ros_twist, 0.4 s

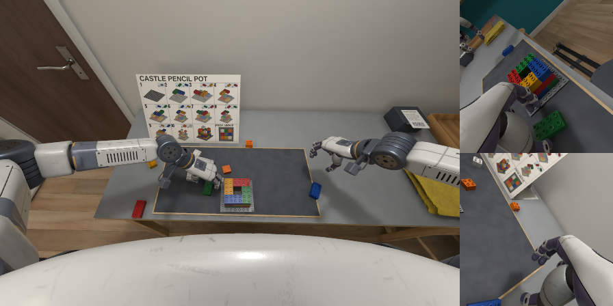R 426 -337 142, 0 0 -100, 87 49 0, 55, tips 14 12 125, 24 81 126, 6 82 125, -10 40 66, -22 39 59. L 383 80 60, 0 0 -100, 18 98 0, 53, tips 15 -13 124, 23 -81 125, 6 -81 125, -10 -40 66, -21 -39 60. Base. Head -1 58. Camera 119 -1 697, 53 -1 -85, -2 -100 0

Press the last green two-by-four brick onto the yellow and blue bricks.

right_twist: {linear: {x: 0.000, y: 0.000, z: 0.000}, angular: {x: 0.00, y: 0.00, z: 0.00}}
right_gripper: {position: 0.055}
right_thumb: {thumb_x: 0.000, thumb_y: 0.000, thumb_z: 0.000}
right_index: {index_x: 0.000, index_y: 0.000, index_z: 0.000}
right_middle: {middle_x: 0.000, middle_y: 0.000, middle_z: 0.000}
right_ring: {ring_x: 0.000, ring_y: 0.000, ring_z: 0.000}
right_little: {little_x: 0.000, little_y: 0.000, little_z: 0.000}
left_twist: {linear: {x: -0.001, y: 0.000, z: -0.056}, angular: {x: -0.02, y: 0.00, z: -0.02}}
left_gripper: {position: 0.036}
left_thumb: {thumb_x: 0.000, thumb_y: -0.015, thumb_z: 0.000}
left_index: {index_x: 0.000, index_y: 0.017, index_z: 0.000}
left_middle: {middle_x: 0.000, middle_y: 0.017, middle_z: 0.000}
left_ring: {ring_x: 0.000, ring_y: 0.000, ring_z: 0.000}
left_little: {little_x: 0.000, little_y: 0.000, little_z: 0.000}
cmd_vel: {linear: {x: 0.000, y: 0.000}, angular: {z: 0.000}}
head: {pan: 0.00, tilt: 0.00}
